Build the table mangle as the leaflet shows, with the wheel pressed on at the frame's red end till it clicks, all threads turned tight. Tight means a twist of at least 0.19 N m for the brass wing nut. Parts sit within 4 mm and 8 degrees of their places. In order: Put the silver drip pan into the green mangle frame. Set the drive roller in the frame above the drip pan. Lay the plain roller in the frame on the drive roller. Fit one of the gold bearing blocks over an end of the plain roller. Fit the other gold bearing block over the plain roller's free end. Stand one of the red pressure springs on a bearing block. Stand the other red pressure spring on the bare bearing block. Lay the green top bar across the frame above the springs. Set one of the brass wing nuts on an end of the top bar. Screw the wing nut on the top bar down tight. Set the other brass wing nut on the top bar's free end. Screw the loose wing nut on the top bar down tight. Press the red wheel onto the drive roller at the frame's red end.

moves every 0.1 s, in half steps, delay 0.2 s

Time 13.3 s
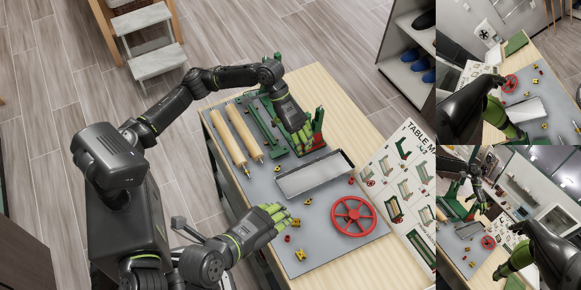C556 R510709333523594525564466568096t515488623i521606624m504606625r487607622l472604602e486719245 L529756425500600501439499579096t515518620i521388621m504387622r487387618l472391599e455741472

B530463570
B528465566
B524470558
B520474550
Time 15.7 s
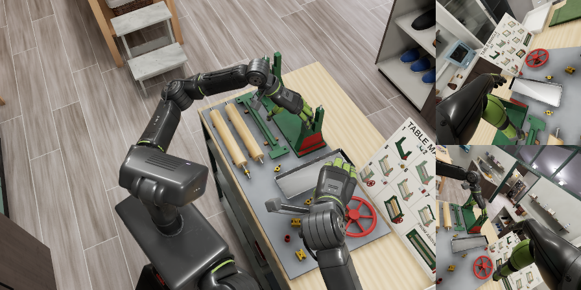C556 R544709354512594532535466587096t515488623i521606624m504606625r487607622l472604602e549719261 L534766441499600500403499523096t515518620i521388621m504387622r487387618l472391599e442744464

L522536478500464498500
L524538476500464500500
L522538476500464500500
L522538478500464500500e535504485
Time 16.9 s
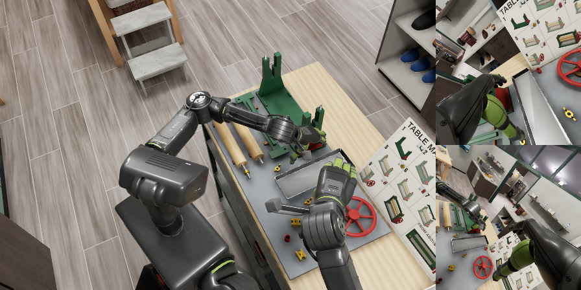C556 R544709354512594532535466587096t515488623i521606624m504606625r487607622l472604602e549719261 L549791428500600500417500444096t515518620i521388621m504387622r487387618l472391599e463751453

L507520493500464500500
L505518494500464500500e534504471
L506516495500466500500
L506514497500466500500
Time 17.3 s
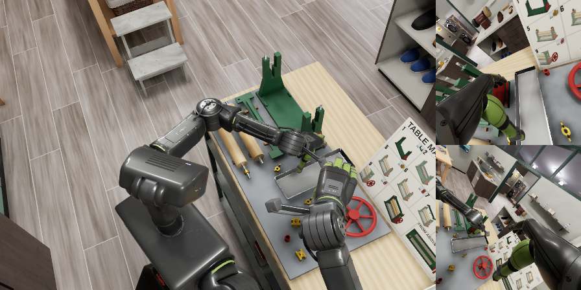C556 R544709354512594532535466587096t515488623i521606624m504606625r487607622l472604602e549719261 L551796426500600500436500423096t515518620i521388621m504387622r487387618l472391599e470753447

L504514500500464500500
L502514500500464498500
L502514500500466500500
L502512500500464500500
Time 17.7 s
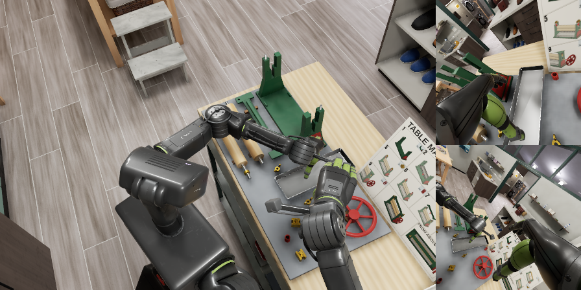C556 R544709354512594532535466587096t515488623i521606624m504606625r487607622l472604602e549719261 L553800426500600500460500409096t515518620i521388621m504387622r487387618l472391599e476756441

L502510500500464500500
L502510502500466500500e523500468
L500510502502466500500e525490468
L500510502502464500500e525486466
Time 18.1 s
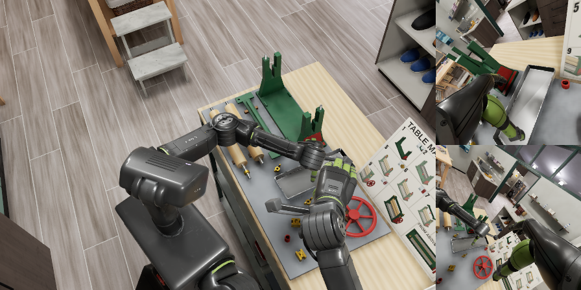C556 R544709354512594532535466587096t515488623i521606624m504606625r487607622l472604602e549719261 L554803426500600499486499401096t515518620i521388621m504387622r487387618l472391599e482757434

L500510502500464500500e527484464
L500510502500464500500e525486462
L502510502500466500500e521488460
L502508502500466498500e522490458
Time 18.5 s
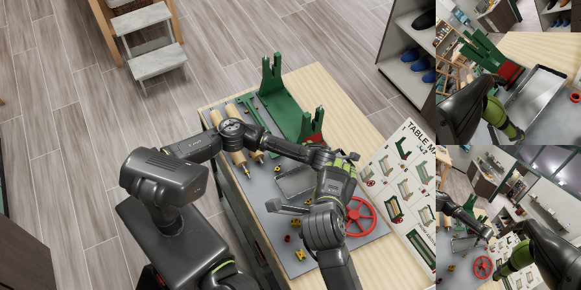C556 R544709354512594532535466587096t515488623i521606624m504606625r487607622l472604602e549719261 L555806426499600500514500401096t515518620i521388621m504387622r487387618l472391599e487754426

L500506502500470498500e521496460
L498506500500478500500
L498502500500488500500
L496500500
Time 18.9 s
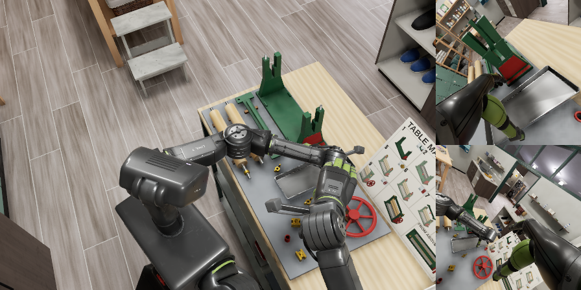C556 R544710354512594532535466587096t515488623i521606624m504606625r487607622l472604602e549719261 L556808427500600500539500408096t515518620i521388621m504387622r487387618l472391599e491753418

L496498500
hold
hold
hold
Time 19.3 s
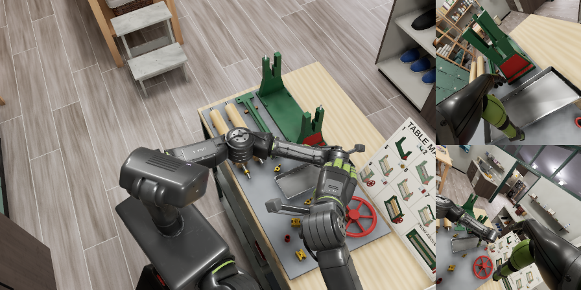C556 R544709354512594532535466587096t515488623i521606624m504606625r487607622l472604602e549719261 L556808427500600500541500409096t515518620i521388621m504387622r487387618l472391599e491753418

L498514498
L500534498
L498542500
L496540500
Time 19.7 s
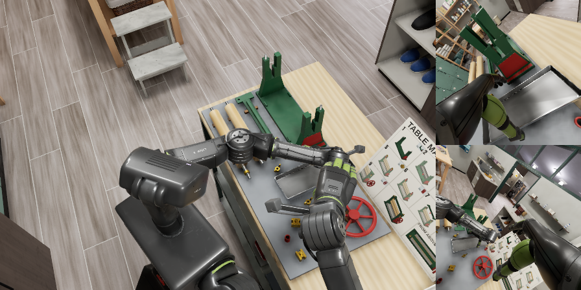C556 R544709354512594532535466587096t515488623i521606624m504606625r487607622l472604602e549719261 L556813426500600500540500408096t515518620i521388621m504387622r487387618l472391599e491755416

L496536500
L496528500500502500500
L496512500
hold
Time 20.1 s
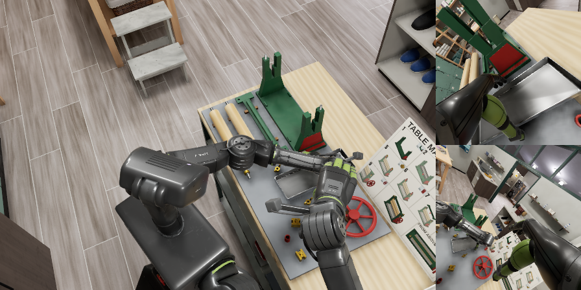C556 R544709354512594532535466587096t515488623i521606624m504606625r487607622l472604602e549719261 L556821426499600500540500408096t515518620i521388621m504387622r487387618l472391599e491759414

hold
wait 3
L494498503
hold
hold
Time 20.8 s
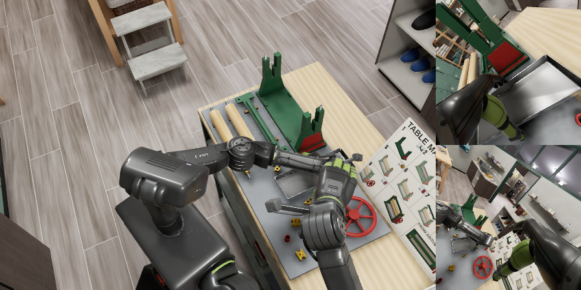C556 R544709354512594532535466587096t515488623i521606624m504606625r487607622l472604602e549719261 L556821427500600500540500408096t515518620i521388621m504387622r487387618l472391599e491760414

hold
Lt500489505i500510505m500512504r500512504l500513508
Li500511505
Lt500490504i500512504m500511503r500510502
Lt500502499i500499499m500512500r500512500l500505502
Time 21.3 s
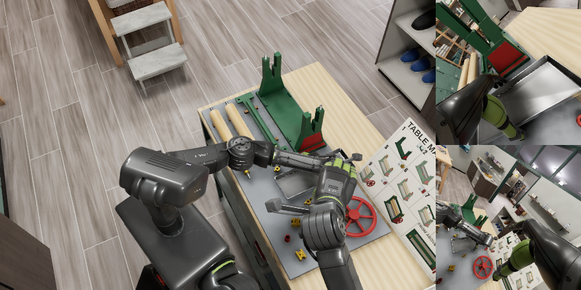C556 R544709354512594532535466587096t515488623i521606624m504606625r487607622l472604602e549719261 L556821427500600500540500408096t515513623i521394624m504396625r487396621l472401605e491760414

Lt500484503i500505501m500503500r500502500l500496498
Lt501465504i500512503m500506500r500502501
Lt501448502i499523505m500509501r500498500
Lt500454501i499522504m500513501r501508501
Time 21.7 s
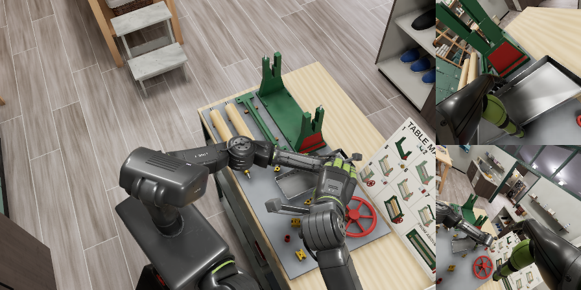C556 R544709354512594532535466587096t515488623i521606624m504606625r487607622l472604602e549719261 L556821427500600500539500408096t516512623i521397625m504399625r487400621l473405607e491760414

Lt500450499i499531503m500520499l500503502
hold
Li500529503
Li500526503
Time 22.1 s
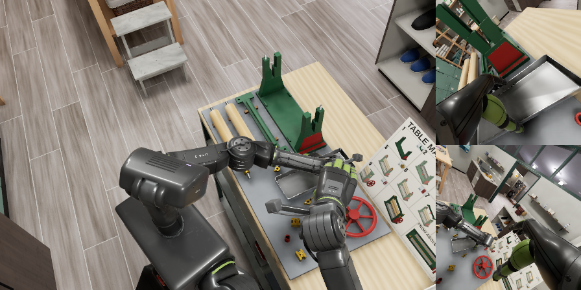C556 R544709354512594532535466587096t515488623i521606624m504606625r487607622l472604602e549719261 L556821426500600500539500408096t516509624i521398625m504399625r487399621l473404606e491760414

hold
L496486500
L496462498500504500500
L495450494500514500500
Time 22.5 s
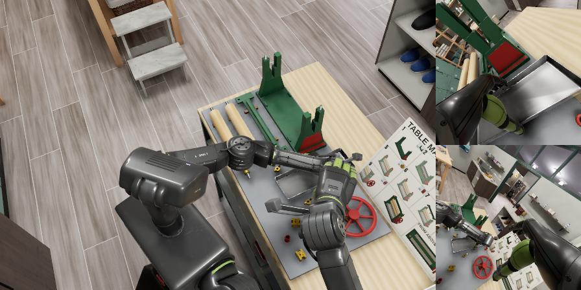C556 R544709354512594532535466587096t515488623i521606624m504606625r487607622l472604602e549719261 L556821426500600500540500408096t516510623i521399625m504399625r487399621l473405607e491759415

L495456488502524500500e491474531
L493468487500532500500
L491476489500536500500
L482480496500534500500
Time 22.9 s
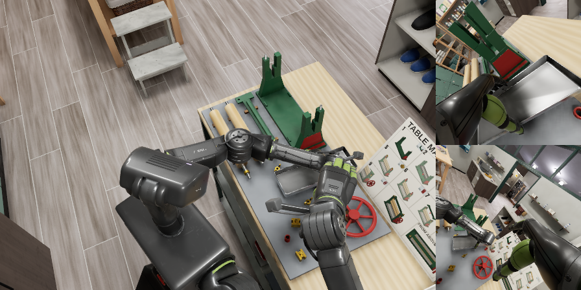C556 R544709354512594532535466587096t515488623i521606624m504606625r487607622l472604602e549719261 L556812424500600500523500403096t516510623i521399625m504399625r487399621l473405607e489755423

L464478505500534500500
L441476519500536500500
L419474533500534500500e428480593
L407472538498534500500e412476594
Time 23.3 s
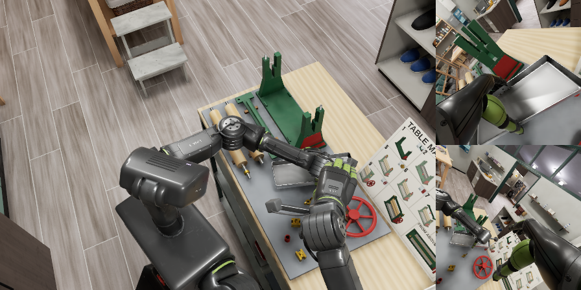C556 R544709354512594532535466587096t515488623i521606624m504606625r487607622l472604602e549719261 L548808425500600501496501400096t516510623i521399625m504399625r487399621l473405607e480753437

L403470541498534500500e405478585
L407470540500534500500e400482573
L409470540500534502500t499448500m501518500r500508501e395478563
L413474542500534502500e388482554
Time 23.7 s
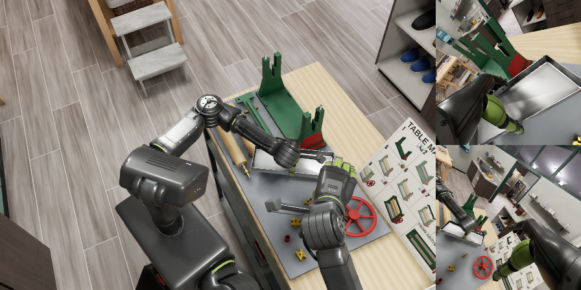C556 R543709354512594532535466587096t515488623i521606624m504606625r487607622l472604602e549719261 L531803433501600500473500404096t516510623i521399625m504399625r487399621l473405607e459748456

L424478547500534500500e383486544
L438484554500534500500e387484534
L451494560500534502500
L470496567500534502500
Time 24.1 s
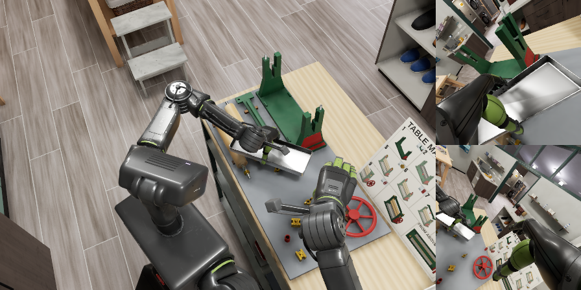C556 R544709354512594532535466587096t515488623i521606624m504606625r487607622l472604602e549719260 L513798443501600500449501414096t515510623i521399625m504399625r487399621l473405607e433744466

L484504570500536500500
L496510575500536500500
L509514580500534500500
L517516583500534500500
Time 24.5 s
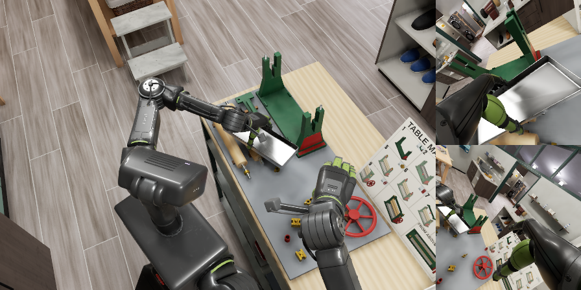C556 R543709354512594532535466587096t515488623i521606624m504606625r487607622l472604602e549719261 L508799458500600500427500432096t515510623i521399625m504399625r487399621l473405607e416745468

L519518585500534500500
L519516577500532500500
L515512561500526498500e512498501
L509508539502518498500e514498501
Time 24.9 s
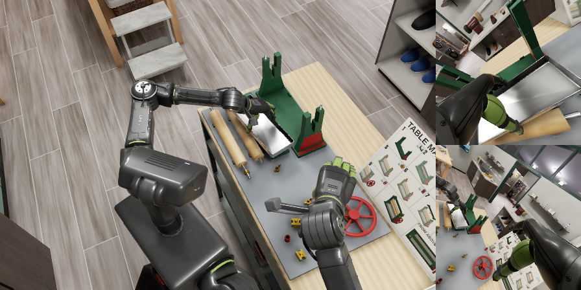C556 R544709355512594532535466587096t515488623i521606624m504606625r487607622l472604602e549719261 L512804479499600499411499455096t515510623i521399625m504399625r487399621l473405607e414746467

L503500516
L500496500t501449500i499525503r501509502
hold
hold
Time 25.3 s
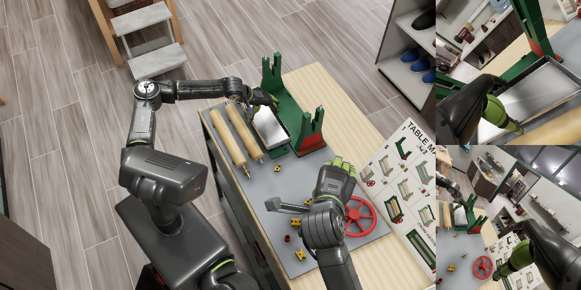C556 R543709355513594532535466587096t515488623i521606624m504606625r487607622l472604602e549719260 L513805484500600500407500463096t515510623i521399625m504399625r487399621l473405607e415746468

hold
Lr500507501
hold
L500496496
L502496496
hold
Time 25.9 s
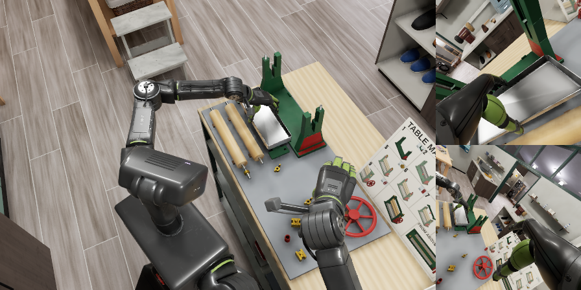C556 R543709354513594532535466587096t515488623i521606624m504606625r487607622l472604602e549719260 L513805484500600500407500463096t515510623i521399625m504399625r487399622l473405607e415746468

hold
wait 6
L498498496
L495500492500498502500
hold
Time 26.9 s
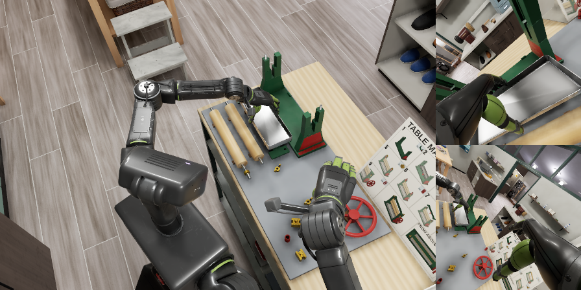C556 R543709354513594532535466587096t515488623i521606624m504606625r487607622l472604602e549719260 L514805484500600500407500463096t515510623i521399625m504399625r487399622l473405607e416746468

hold
L500496498
hold
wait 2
L510496503
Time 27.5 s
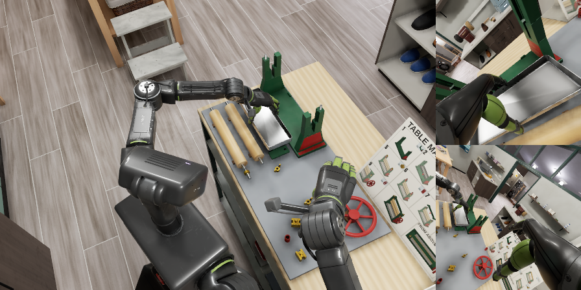C556 R543709354513594532535466587096t515488623i521606624m504606625r487607622l472604602e549719260 L513806483499600500408499462096t515510623i521399625m504399625r487399622l473405607e416746468

L523496508
L529496510
L527496510
L514496505
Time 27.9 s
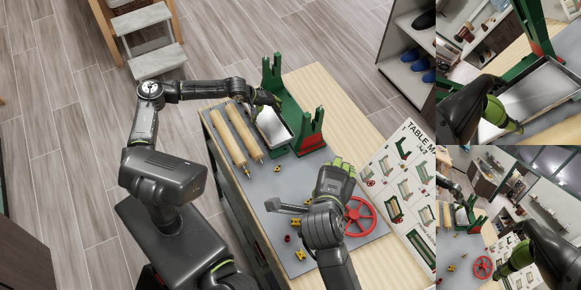C556 R543709354513594532535466587096t515488623i521606624m504606625r487607622l472604602e549719260 L518806485499600500408499462096t515510623i521399625m504399625r487399622l473405607e420746468

L502496500500500498500
hold
hold
hold
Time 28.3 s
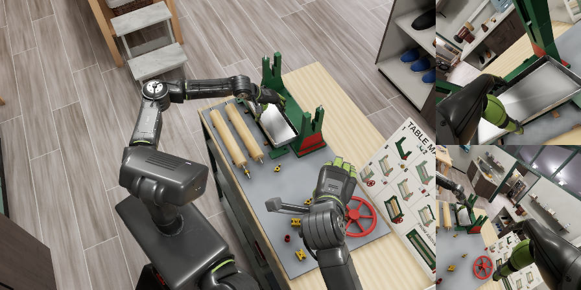C556 R543709354512594532535466587096t515488623i521606624m504606625r487607622l472604602e549719260 L520805486499600500408499462096t515510623i521399625m504399625r487399622l473405607e422747467

hold
L512502505
L529508512
L542512516
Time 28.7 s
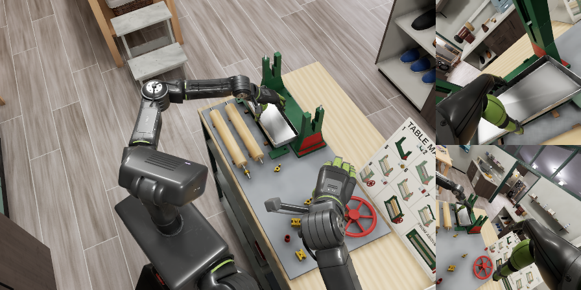C556 R543709354513594532535466587096t515488623i521606624m504606625r487607622l472604602e549719260 L522806487499600500408499462096t515510623i521399625m504399625r487399622l473405607e423747467

L548514520
L548512520i499524503m500519500r501508501
L546510518
L542510516502500500500
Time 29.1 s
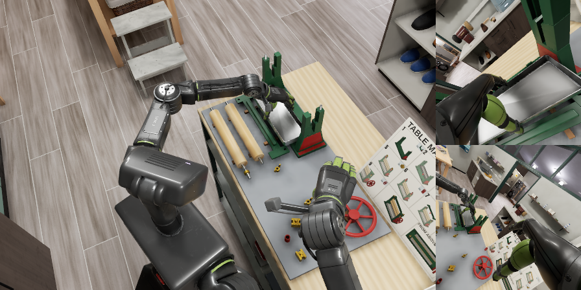C556 R544709354512594532535466587096t515488623i521606624m504606625r487607622l472604602e549719260 L531810491499600500408499462096t515510623i521399625m504399625r487399622l473405607e435750465

L535512515
L523516508
L508520503500500500500
L500516502
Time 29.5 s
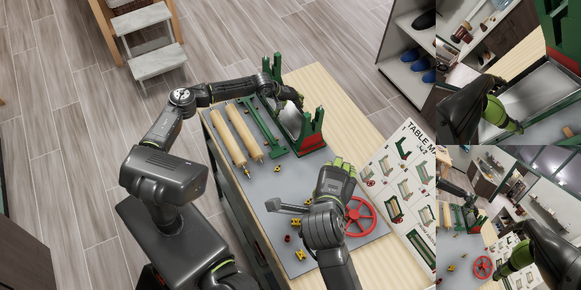C556 R544709354512594532535466587096t515488623i521606624m504606625r487607622l472604602e549719260 L540814494499600500408499462096t515510623i521399625m504399625r487399622l473405607e446753462

L498510500e508500497
L498504498
hold
hold
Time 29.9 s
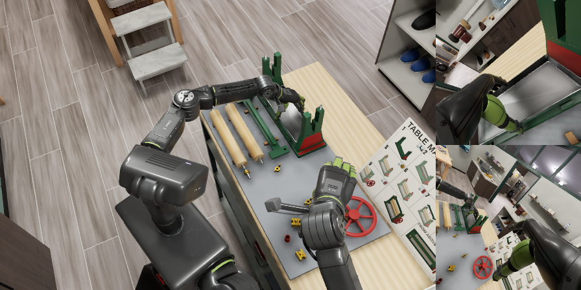C556 R543709354512594532535466587096t515488623i521606624m504606625r487607622l472604602e549719260 L540817494499600500408499462096t515510623i521399625m504399625r487399622l473405607e447754461

R498498498
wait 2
L496498498t500475504i500512503m500510501r500504501
Lt500499500i500501500m500501500r500500501
Lt500502500i500498500m500498500r500498500l500498499
Lt500503499i500497499m500496500r500496500l500496498
Lt500506497i500492496m500490496r500490497l500489494
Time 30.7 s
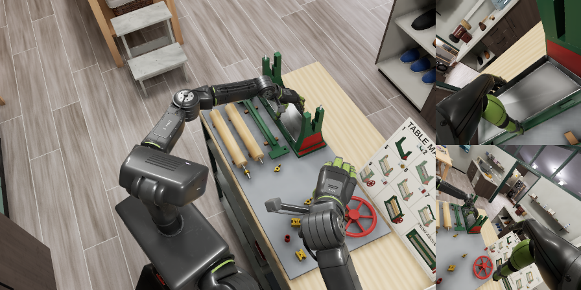C556 R544709354512594532535466587096t515488623i521606624m504606625r487607622l472604602e549719260 L540817494499600500408499462096t515513623i521396624m504398625r487398622l473405607e447754461

Lt500509495i500490494m500490496r500490496l500488493
Lt500505497i500489494m500494497l500491494
Lt500501499i501492495l499494496
Lt500498501i501497498
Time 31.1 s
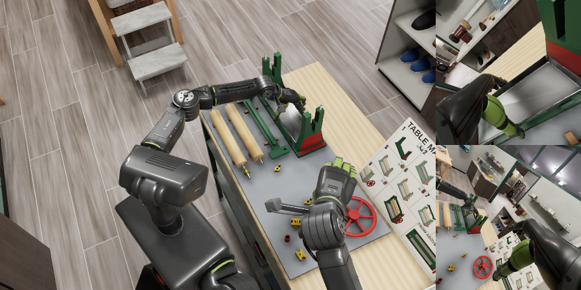C556 R544709354512594532535466587096t515488623i521606624m504606625r487607622l472604602e549719260 L540817494499600500408499462096t515520619i521390622m504388622r487388619l473394601e447754461

hold
L498488498
L498472498i500497498l500501501
L498454500
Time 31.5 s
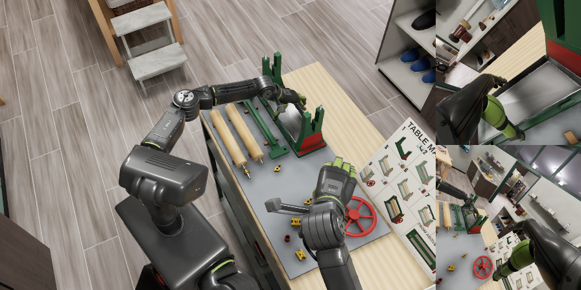C556 R544709354512594532535466587096t515488623i521606624m504606625r487607622l472604602e549719260 L540816494499600500408499462096t515518620i521389622m504388622r487387618l472389598e447754462

L498440500
L498428498
L498414496
L498404498
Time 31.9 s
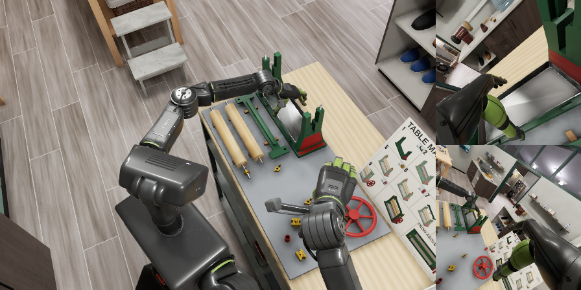C556 R544709354512594532535466587096t515488623i521606624m504606625r487607622l472604602e549719260 L540804494499600500408499462096t515518620i521390622m504388622r487387618l472390599e445748463

L496400498e502450498
L496400498
L496402498
L498400498
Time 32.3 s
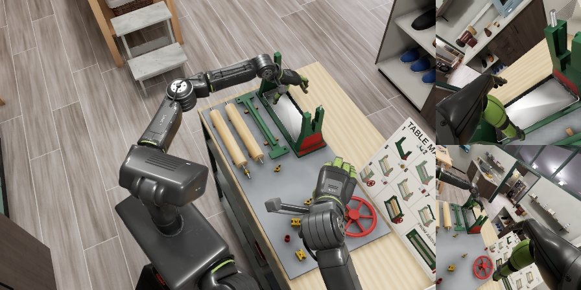C556 R544709354512594532535466587096t515488623i521606624m504606625r487607622l472604602e549719261 L540786494499600500408499462096t515518620i521390622m504388622r487387618l472390599e445738463

L498402498
L498412496
L498426496
L498450498e513472489
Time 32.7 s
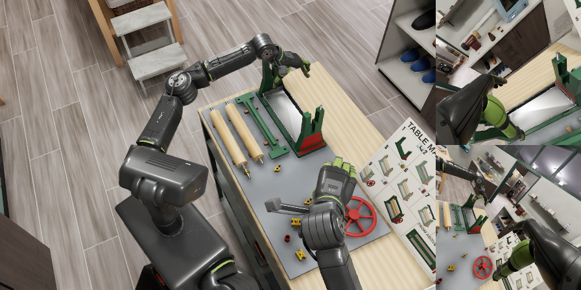C556 R544709354513594532535466587096t515488623i521606624m504606625r487607622l472604602e549719261 L540762494499600500408499462096t515518620i521390622m504388622r487387618l472390599e448730460

L498478500
hold
hold
hold
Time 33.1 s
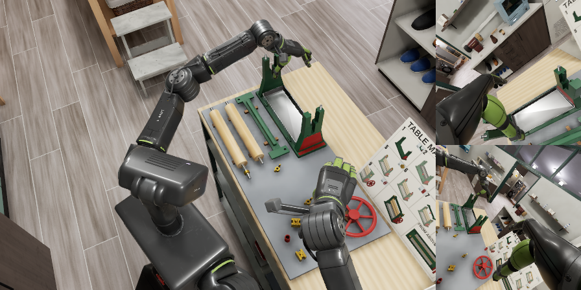C556 R544709354512594532535466587096t515488623i521606624m504606625r487607622l472604602e549719260 L540756494499600500408499462096t515518620i521390622m504388622r487387618l472390599e449726459

L496498498
L492500497t500496502i500509503m500505503r500506503l500508505
L477514492t500488504i500516503m500511503r500512504l501513508
L457530486t500488504m500511503r500511503
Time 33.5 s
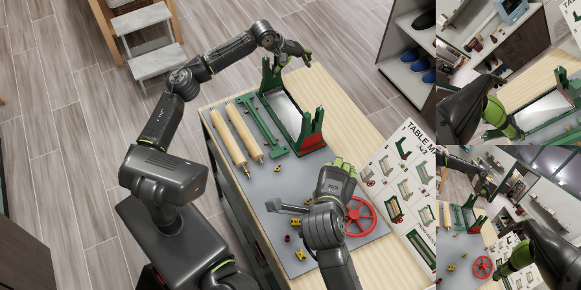C556 R544709354512594532535466587096t515488623i521606624m504606625r487607622l472604602e549719260 L539757494499600500408499462096t515516621i521397625m504391623r487390620l472395602e449726459

L436546479i500510499m500510501r500510501
L423558475i500509499m500513500r500512500l500508503
L419562473t500498500i500511500m500512500r500512500l500508503e407528520
L419560471t500510497i500506500m500512500r500512500l500508502e409524512
